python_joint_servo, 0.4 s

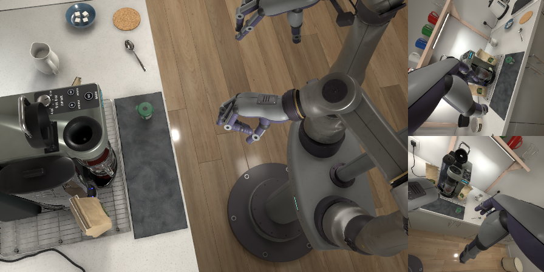R joints -56 4 63 -47 105 44, 335 -205 446, 0 0 -100, 98 -19 0, 106, tips 16 -12 136, 28 115 137, 5 116 138, -18 116 134. L joints -64 16 96 -59 66 45, 410 -29 326, 33 29 -90, -88 45 -18, 37, tips 17 -10 137, 26 -91 138, 6 -36 98, -11 -31 88. Camera 560 262 1099, -9 -34 -94, -99 8 7
right.servo_j([-0.983, 0.066, 1.107, -0.817, 1.839, 0.773])
right.gripper.move(0.106)
right.move_thumb(0.016, -0.012, 0.136)
right.move_index(0.028, 0.115, 0.137)
right.move_middle(0.005, 0.116, 0.138)
right.move_ring(-0.018, 0.116, 0.134)
left.servo_j([-1.112, 0.278, 1.668, -1.028, 1.160, 0.786])
left.gripper.move(0.037)
left.move_thumb(0.017, -0.010, 0.137)
left.move_index(0.026, -0.091, 0.138)
left.move_middle(0.006, -0.036, 0.098)
left.move_ring(-0.011, -0.031, 0.088)

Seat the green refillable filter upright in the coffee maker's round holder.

left.servo_j([-1.043, 0.430, 1.826, -1.386, 0.965, 0.951])
left.gripper.move(0.040)
left.move_thumb(0.017, -0.008, 0.137)
left.move_index(0.027, -0.093, 0.138)
left.move_middle(0.005, -0.036, 0.099)
left.move_ring(-0.011, -0.030, 0.088)
